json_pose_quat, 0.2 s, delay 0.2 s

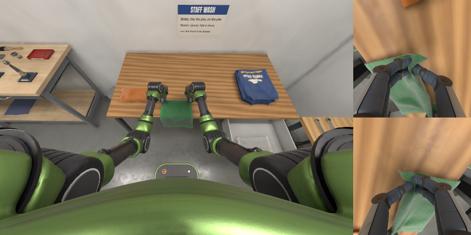R 657 -102 870, 0 0 -100, -91 -42 1, 0, tips 0 -7 142, 12 8 145, -12 9 145. L 658 101 871, 0 0 -100, 90 -43 0, 0, tips 0 8 143, 12 -8 145, -12 -8 145. Base. Head 0 63. Camera 98 0 1663, 45 0 -89, 0 -100 0
{"right": {"position": [0.657, -0.102, 0.870], "rotation": [0.003, 0.844, -0.536, -0.001], "gripper": 0.000, "thumb": [0.000, -0.007, 0.142], "index": [0.012, 0.008, 0.145], "middle": [-0.012, 0.009, 0.145]}, "left": {"position": [0.658, 0.101, 0.871], "rotation": [0.000, 0.847, 0.532, 0.002], "gripper": 0.000, "thumb": [0.000, 0.008, 0.143], "index": [0.012, -0.008, 0.145], "middle": [-0.012, -0.008, 0.145]}, "base": [0.000, 0.000, 0.000], "head": [-0.002, 1.099]}

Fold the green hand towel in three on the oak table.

{"right": {"position": [0.686, -0.102, 0.869], "rotation": [0.003, 0.837, -0.547, -0.001], "thumb": [0.000, 0.010, 0.132], "index": [0.012, -0.005, 0.138], "middle": [-0.012, -0.007, 0.138]}, "left": {"position": [0.687, 0.100, 0.872], "rotation": [0.000, 0.840, 0.542, 0.002], "thumb": [0.000, -0.011, 0.132], "index": [0.012, 0.008, 0.138], "middle": [-0.012, 0.007, 0.137]}}
